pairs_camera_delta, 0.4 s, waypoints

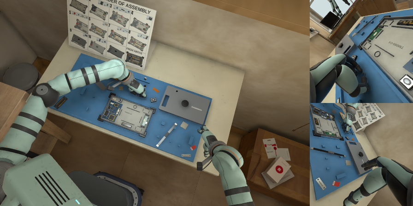R 189 155 883, -3 37 93, -15 -92 36, 81, tips 13 -10 103, 18 89 104, 3 90 105. L -81 -37 1075, -3 36 93, -93 -35 10, 7, tips 15 -26 90, 15 -53 92, 5 -36 62. Base. Camera 996, 3 -36 -93

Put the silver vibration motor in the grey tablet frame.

R: position x=+0 y=+0 z=+0 thumb thumb_x=+0 thumb_y=+0 thumb_z=+0 index index_x=+0 index_y=+0 index_z=+0 | L: position x=+0 y=+0 z=+0 grip=-7 thumb thumb_x=+0 thumb_y=-5 thumb_z=+0 index index_x=+1 index_y=+6 index_z=+0 middle middle_x=+0 middle_y=+0 middle_z=+0 | base forward=+0 left=+0 turn_left=+0.0
